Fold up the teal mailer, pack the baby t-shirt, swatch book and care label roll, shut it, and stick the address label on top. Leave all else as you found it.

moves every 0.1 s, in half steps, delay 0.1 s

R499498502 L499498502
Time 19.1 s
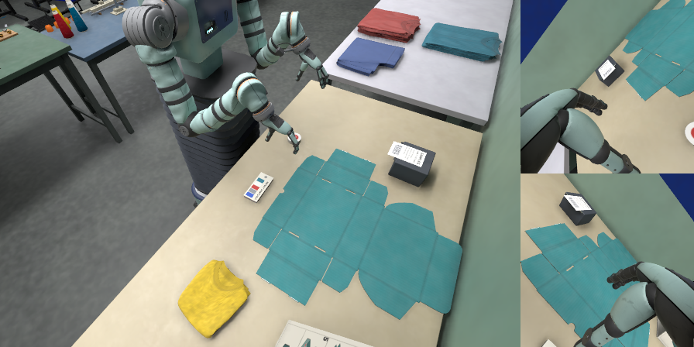C552 R512653394500600500587500451080t513490603i518589604m503590605e436653423 L542644462500600500413500549080t513510603i518411604m503411605e498651521

R496504503503496499500t500506501i500494501m500494500e488500488 L491506496497504501500t500494501i500506501m500506500e508502511
R491514505505492498500t500511501i500489501m500488500e469498472 L481518484495512506500t500489501i500511501m500512500e519502529
R487526505508490497500t500511501i500487501m500488500e452496462 L474532475493518510500t500489501i500512501m500512500e537500544
R481534507512488497500t500512500i500489500m500488500e446496470 L471542468490520511500t500488500i500511500m500512500e554494559
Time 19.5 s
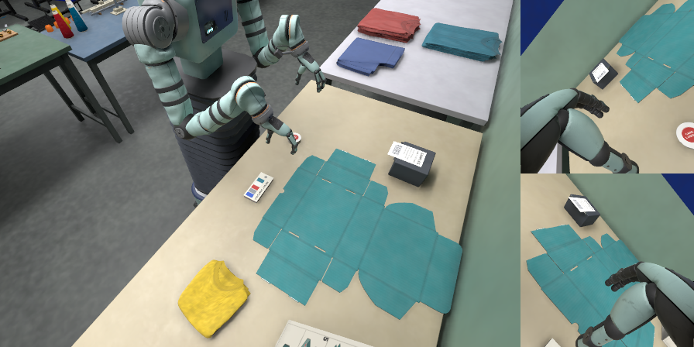C552 R511656395501600503589501455071t513497605i518580606m503581605e433653420 L540647460497600498416498554070t513503605i518420606m503419605e500651524

R482538509512488497500t500511500i500489500m500488500e450500488 L467550467490522511500t500489500i500511500m500512500e562488560
R484538510509490495500t500512500i500490500m500488500e458502500 L470554466491520509500t500488500i500510500m500512500e557484549
R487540514506492496500t500512500i500489500m500488500 L474554466492518507500t500488500i500511500m500512500e535490530
R486540516504492497500t500501500i500499500m500499500 L475554464493516506500t500499500i500501500m500501500
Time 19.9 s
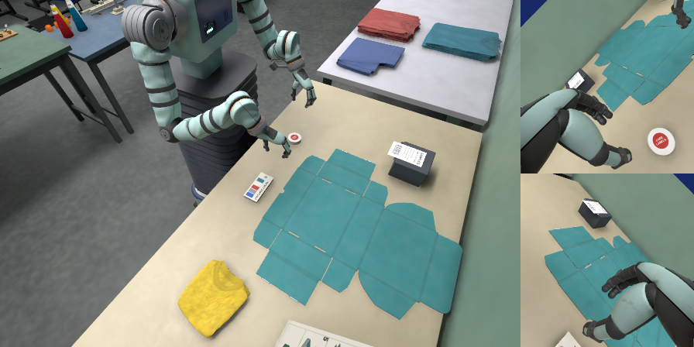C552 R508665397503599511593502462043t513511605i518567606m503567605e422653416 L533659452490599494425496566043t513489605i518433606m504433605e512649535

R486540516502494496500t501509499i500494499m500497499 L475554464495512502500t500491499i500506499m500503499
R488540516t500501500i500496500m500497500 L475554464494508499500t500499500i500504500m500503500
R491538520499498497500t500504500m500495500 L472554460495506497500t500496500i500505500m500505500e504496491
R492536523496498498500t500506499i500496499m500498500 L472554460498504495500t500494499i500504499m500502500e505496480
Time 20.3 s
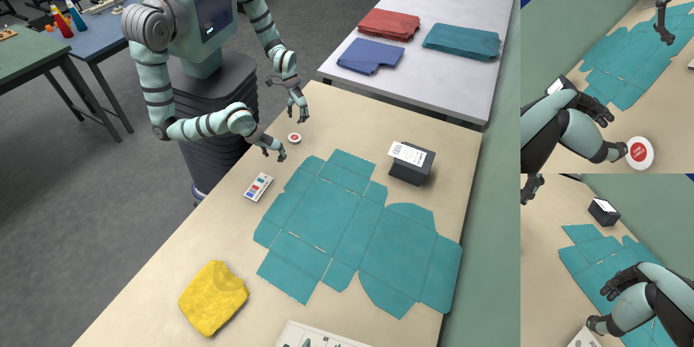C552 R505674401504599512594500466032t513517604i518561605m503562605e415653420 L528672443488599491431498572032t513483604i518439605m504438605e512649536

R493536523496500498500t501520495i500487497m500494498 L473548463499502493500t501480495i500512497m500506498e492500474
R494530522496502498500t500503500i500497500m500498500 L474538466500498491500t500497500i500503500m500502500e483504470
R495518515496500498500t499495501i500504501m500500501 L480524477501498494500t500505501i500497501m500500501
R497506507m500502501 L491508491m500498501
